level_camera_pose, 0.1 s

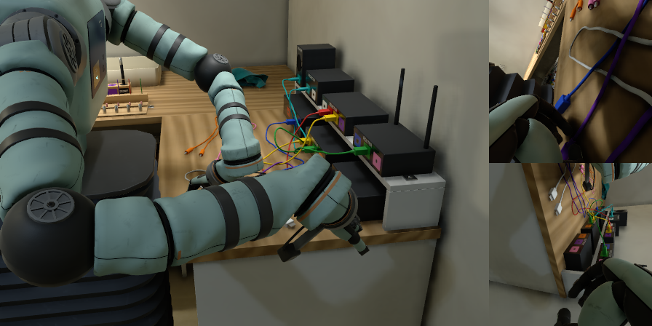R 171 411 579, 62 79 3, -4 0 100, 8, tips 14 25 91, 15 54 92, 5 37 63. L -118 532 872, -29 95 -13, 67 10 -74, 6, tips 14 -26 89, 15 -54 92, 5 -37 62. Base. Camera 531, -1 43 90, 100 2 0
R543603395562579503496500600008t500500500i500500500m500500500 L470633468471595487567510426006t500500500i500500500m500500500 B500500500

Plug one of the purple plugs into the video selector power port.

Rt500499500m500499500 L470634468471595487567510426002t501498502i501505500m500500501
